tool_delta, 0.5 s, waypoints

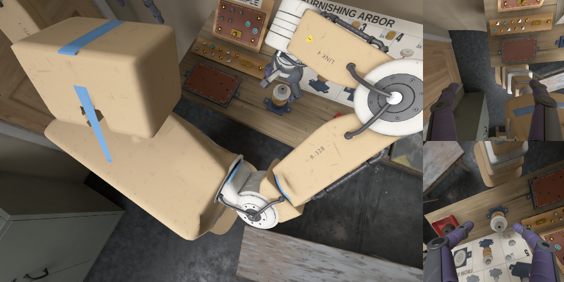R 117 624 334, 0 100 1, -62 -1 79, 72, tips 0 -45 146, 0 44 146. L -278 489 544, 0 100 0, 85 0 -53, 126, tips 0 75 146, 0 -74 147. Base. Camera 848, -13 95 28, 99 14 0

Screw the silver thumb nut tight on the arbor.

R506497497500501500501t500500500i500501500 L501500500 B500500501
